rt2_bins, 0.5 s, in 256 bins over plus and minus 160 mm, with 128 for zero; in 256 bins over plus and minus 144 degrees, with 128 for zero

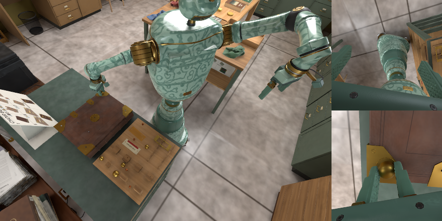R -164 -486 101, 0 0 -100, 74 -67 0, 25. L 444 194 508, 1 0 -100, 0 -100 0, 110. Base. Camera 638 -447 1008, -46 29 -84, 41 91 8

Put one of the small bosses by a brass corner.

0 128 128 128 128 128 73 254 128 128 128 128 128 128 0 128 128 128
